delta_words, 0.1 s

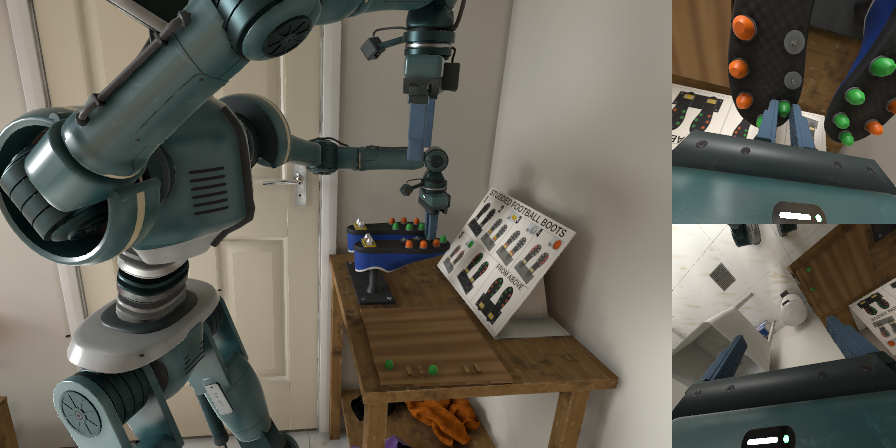R 125 95 654, 0 100 0, 28 0 96, 110. L 272 416 1173, 2 100 0, -11 0 99, 17. Base. Camera 583, 1 32 95, 100 -2 0

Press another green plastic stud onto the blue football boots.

R right 3 away 2 tipaway 0 L left 1 up 3 tipleft 1 close 17
